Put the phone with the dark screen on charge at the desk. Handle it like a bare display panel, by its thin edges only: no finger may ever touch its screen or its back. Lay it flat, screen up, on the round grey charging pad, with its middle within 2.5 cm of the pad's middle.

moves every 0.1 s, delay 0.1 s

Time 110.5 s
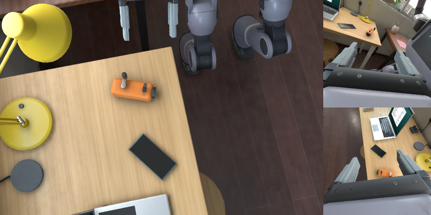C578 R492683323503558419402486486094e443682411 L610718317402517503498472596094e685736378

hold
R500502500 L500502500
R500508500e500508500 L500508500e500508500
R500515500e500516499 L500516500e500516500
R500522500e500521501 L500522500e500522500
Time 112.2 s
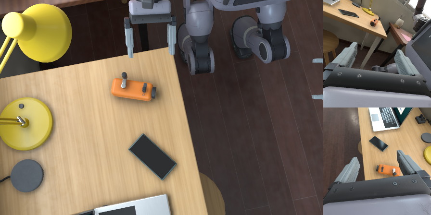C578 R492710323503558419402486486094e443710411 L610746317402517503498472596094e684764378

hold
hold
R500504492500498500500
R499509483501496499500
R498515472501494499500
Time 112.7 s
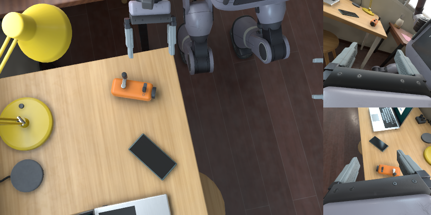C578 R492710322504558419402486485094e443710410 L610746318402517503498472596094e684764378

R497519466501492498500
R495524461502489498500
R493528458502487498500
R492531458502486498500
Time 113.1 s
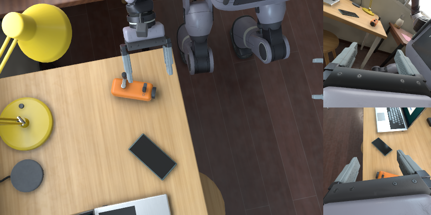C578 R491718308515560421404489473094e442711404 L610746318402517503498472596094e684764378

R492533459502486498500
R492535461503485498500
R493536462503485498500
R494537464503485498500
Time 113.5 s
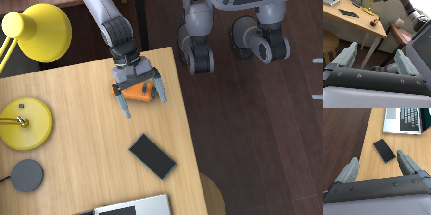C578 R488731290533562429412493453094e441714392 L610746317402517503498472596094e684764379

R495539465503485498500
R497541467503485499500
R500542470502485499500
R504539476502488499500
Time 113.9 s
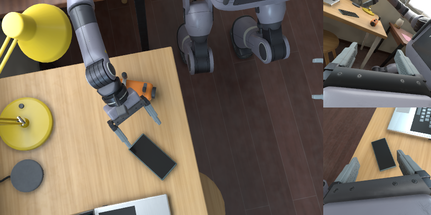C578 R486747275550563441424498434094e442720376 L610746317402518503498472596094e684764379

R506534481501491500500
R506524488
R505516493500499500500
R502507497
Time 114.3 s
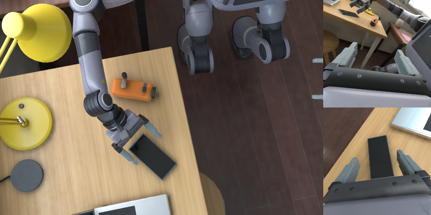C578 R488761266558564450435500424094e446727365 L610746317402518503498472596094e684764379

hold
R500500500
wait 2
R501503498
R502505496500501500500
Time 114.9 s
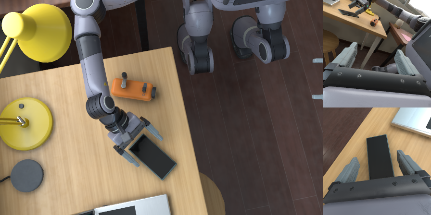C578 R489763265558564449434500425094e447728364 L610746317402517503498472596094e684764378

R501506496
R500504498
hold
hold
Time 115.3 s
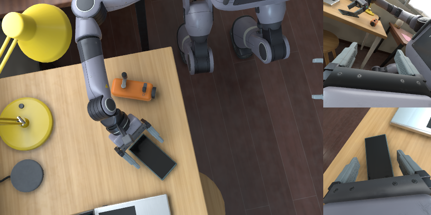C578 R489765264558564449434500425094e447728363 L610746317402517503498472596094e684764378

hold
R500506500
R500512500
R500512500
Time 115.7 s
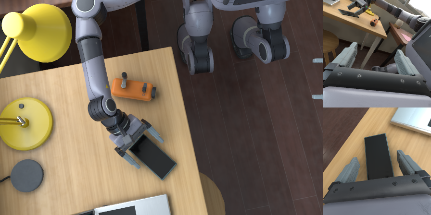C578 R490767264557564449434500425094e447729363 L610746317402517503498472596094e684764378

R500507500
hold
hold
R500501500
hold
R500501500501500500465
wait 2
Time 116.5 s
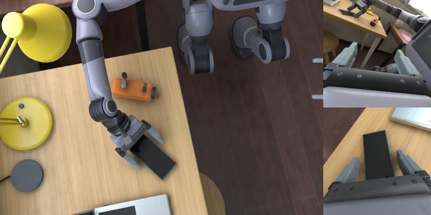C578 R489769264557564449434500425094e447729363 L610746318402517503498472596094e684764378

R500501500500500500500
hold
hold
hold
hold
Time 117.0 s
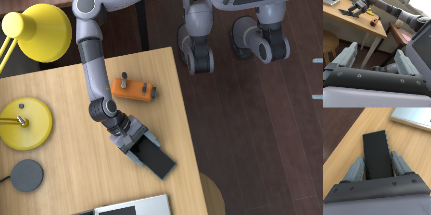C578 R489769264557564449433500425069e447729363 L610746318402517503498472596094e684764378

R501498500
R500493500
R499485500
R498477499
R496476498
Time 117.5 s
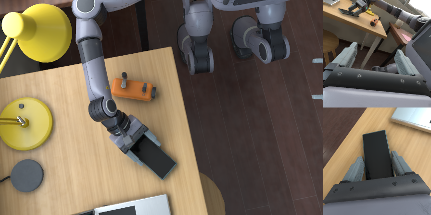C578 R489766264557564449434500425069e447729363 L610746317402517503498472596094e684764378

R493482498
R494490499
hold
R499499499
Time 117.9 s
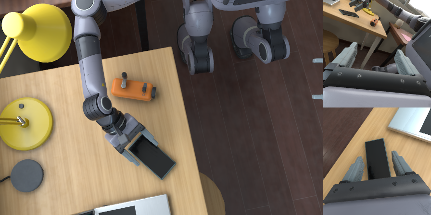C578 R487759264557564449434500425070e447728363 L610746317402517503498472596094e684764378

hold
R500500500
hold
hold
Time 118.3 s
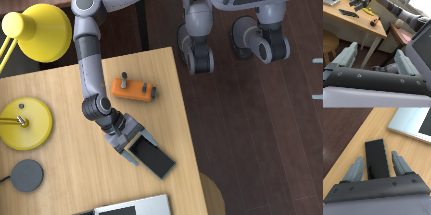C578 R487758264557564449434500425070e447728363 L610746317402517503498472596094e684764378

hold
R502504501500500500535
R504509501
R505513501500499500500
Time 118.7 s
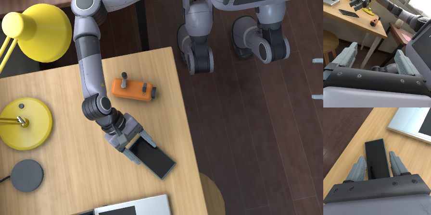C578 R487759264557564449434500425059e447728363 L610746317402517503498472596094e684764378

R504513502
R502511501
R501507501
R501504500
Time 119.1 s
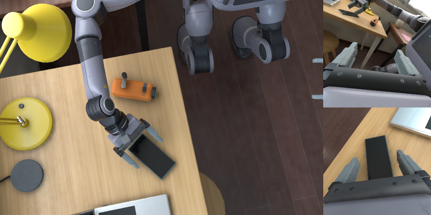C578 R489764264558564449434500425094e447729363 L610746317402517503498472596094e684764378

R500501500
hold
hold
R500506500
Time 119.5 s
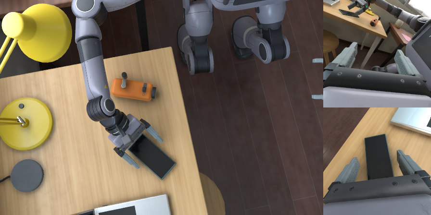C578 R489765264558564449434500425094e447729363 L610746317402517503498472596094e684764378

R500511501
R500511501
R500507500
hold
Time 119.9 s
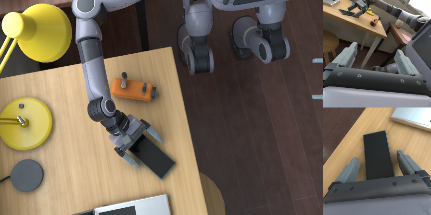C578 R489769264558564449434500425094e447729363 L610746317402517503498472596094e684764378

hold
R500501500500500500465
hold
hold
hold
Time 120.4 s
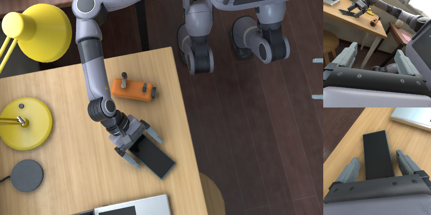C578 R489769264558564449434499425076e447730363 L610746317402517503498472596094e684764378

hold
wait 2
R501496500
R500490500
R499480499
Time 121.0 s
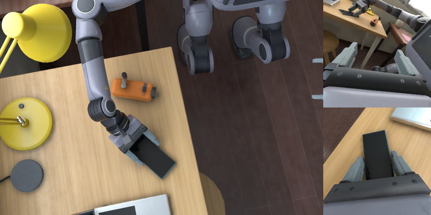C578 R489768264558564450434500425069e447729363 L610746317402517503498472596094e684764378

R497475499
R494478499
R492485498
R495492499
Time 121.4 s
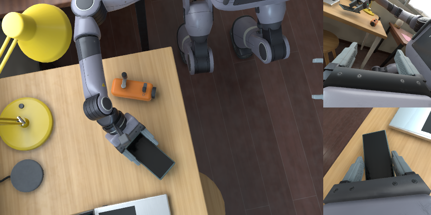C578 R487760264558564450434500425069e447728363 L610746317402517503498472596094e684764378

hold
hold
hold
R491497495500503500500
R480494490500506500500
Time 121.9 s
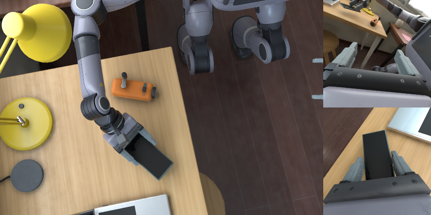C578 R486758264558564449434500425069e447728363 L610746317402517503498472596094e684764378

R468492485500510500500
R459492482500513500500e502497495
R451492481500516500500e502494495
R447494482499518500500e502496495
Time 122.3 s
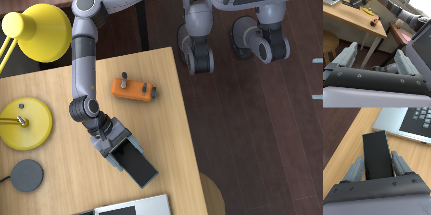C578 R474756258551564443425500434069e448727361 L610746317402517503498472596094e684764378

R445497484499520501500e502499495
R445499486500521501500
R446498488500521500500
R447499491499521500500
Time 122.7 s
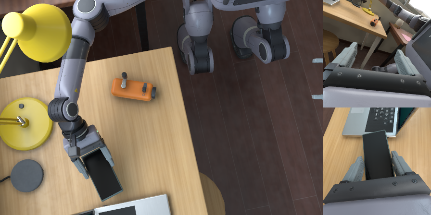C578 R451754251533564431409500458069e449726358 L610746317402517503498472596094e684764378

R450500493499522501500
R453500495500522501500
R457500497499522501500
R460501499499522501500
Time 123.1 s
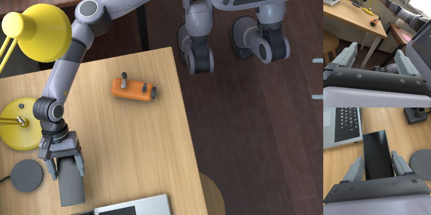C578 R430754247510564424401501488069e451726355 L610746317402518503498472596094e684764378

R464501500499522501500
R467502500500521501500
R471503501500521501500
R475504502499522501500
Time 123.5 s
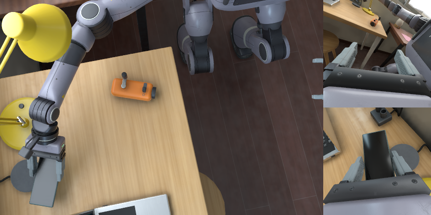C578 R414755247485564425402500520069e452726353 L610746317402517503498472596094e684764378

R478505502499522501500
R481506502499521501500
R485507502499521500500
R489508502499521500500
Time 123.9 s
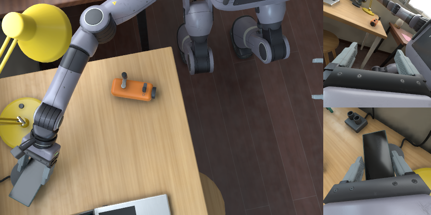C578 R404758247462564433413500549069e455726349 L610746317402517503498472596094e684764378

R493508501500518500500
R496506501500514501500
R498504501500510501500
R500503500499506500500
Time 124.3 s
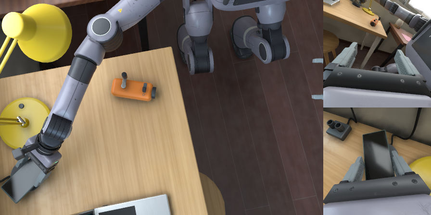C578 R400762248446564446429500571069e460726343 L610746317402517503498472596094e684764378

R500501500500503500500
hold
hold
hold
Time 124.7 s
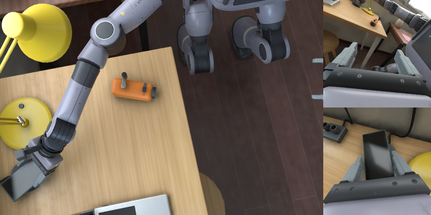C578 R400763248443564449433500575069e462727341 L610746317402517503498472596094e684764378

R500501500
R500503500
R500505500
R501505500
R501505500
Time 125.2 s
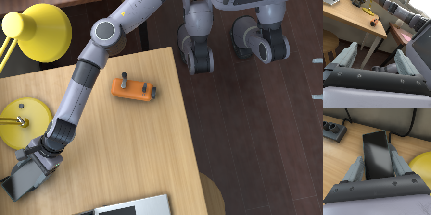C578 R400764248443564449433500575069e462727341 L610746317402517503498472596094e684764378

R500505501
R500505500
R500505500
R500505500
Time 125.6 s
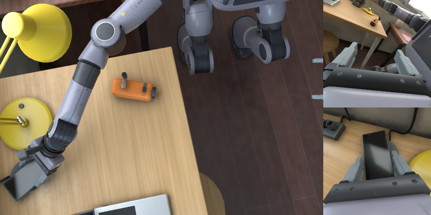C578 R400766248443564449433500575069e462728341 L610746317402517503498472596094e684764378

R500506501
R500500500
hold
hold
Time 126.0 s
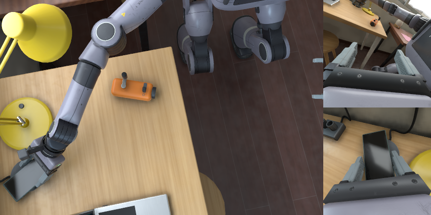C578 R400767248443564449433500575069e462728341 L610746318402517503498472596094e684764378

hold
hold
hold
R499500500500500500515
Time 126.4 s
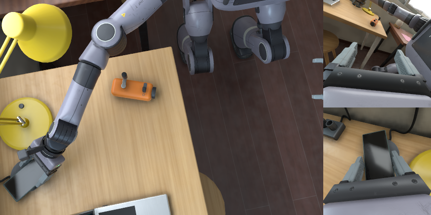C578 R400767248443564449433500575069e462728341 L610746317402517503498472596094e684764378

hold
hold
hold
hold
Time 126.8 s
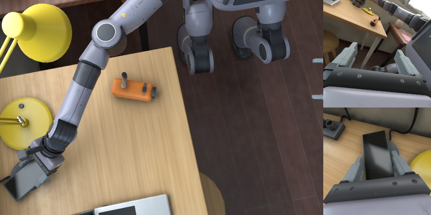C578 R400767248443564449433500575069e462728341 L610746317402517503498472596094e684764378

hold
R501496501
R502490501
R504481503
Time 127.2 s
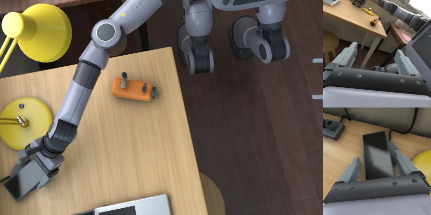C578 R400766248443564449433500575084e462728341 L610746317402517503498472596094e684764378

R510473507
R516468513500500500510
R522466517
R525470518499500500500
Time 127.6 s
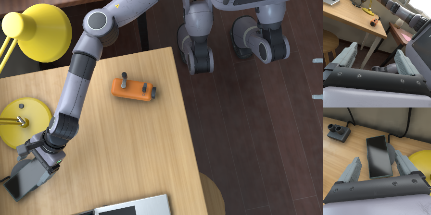C578 R404756252443564449433500575084e456724348 L610746317402517503498472596094e684764378

R524476518
R520483516
R515488511
R509494506
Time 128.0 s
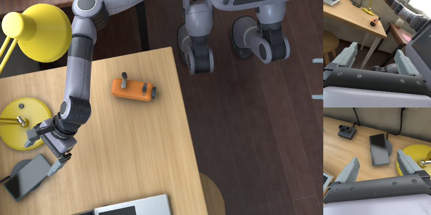C578 R414745259443564448433500574094e449722358 L610746317402517503498472596094e684764378

R504498502
hold
hold
hold
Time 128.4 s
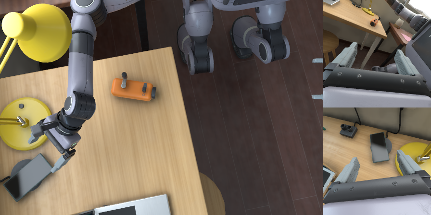C578 R416744261443564449433500574094e448722360 L610746317402517503498472596094e684764378

hold
hold
hold
hold
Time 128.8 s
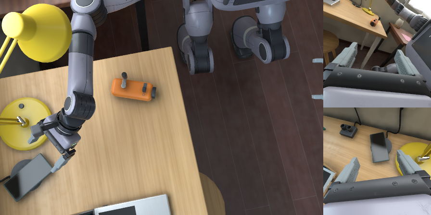C578 R416744261443564449433500574094e448722360 L610746317402517503498472596094e684764378

hold
hold
hold
hold
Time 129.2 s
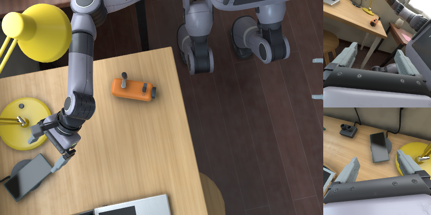C578 R416744261443564449433500574094e448722360 L610746317402517503498472596094e684764378

hold
hold
hold
hold
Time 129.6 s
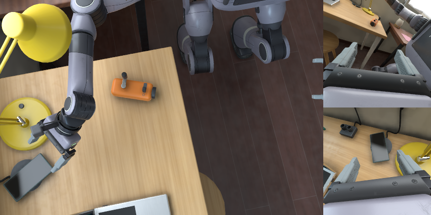C578 R416744261443564449433500574094e448722360 L610746317402517503498472596094e684764378

hold
hold
hold
hold
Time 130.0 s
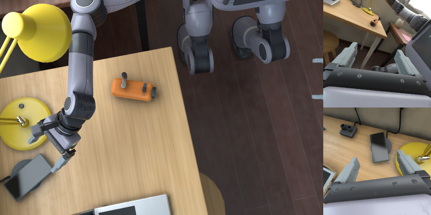C578 R416744261443564449433500574094e448722360 L610746317402517503498472596094e684764378

done
